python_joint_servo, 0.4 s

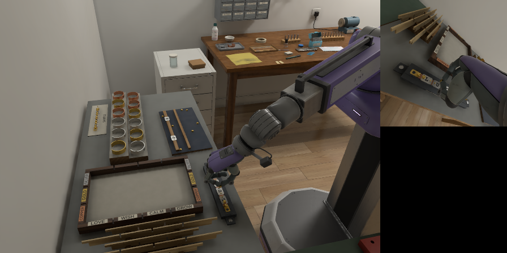R joints -26 80 61 -24 -49 41, 640 246 35, 0 -1 -100, 100 -6 0, 0, tips 18 38 104, 20 54 103, 6 34 78, -8 29 71, -17 31 64. Torso joints 683. Base. Camera 808 822 652, -12 -82 -56, -99 15 -1
arm.servo_j([-0.462, 1.389, 0.061, -0.419, -0.854, 0.714])
arm.gripper.move(0.000)
arm.move_thumb(0.018, 0.038, 0.104)
arm.move_index(0.020, 0.054, 0.103)
arm.move_middle(0.006, 0.034, 0.078)
arm.move_ring(-0.008, 0.029, 0.071)
arm.move_little(-0.017, 0.031, 0.064)
torso.move(0.683)
base.move(0.000, 0.000, 0.000)

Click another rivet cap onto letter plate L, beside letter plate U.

arm.servo_j([-0.473, 1.371, 0.066, -0.345, -0.799, 0.590])
arm.move_thumb(0.018, 0.040, 0.102)
arm.move_index(0.020, 0.053, 0.101)
arm.move_ring(-0.008, 0.029, 0.070)
arm.move_little(-0.017, 0.031, 0.065)
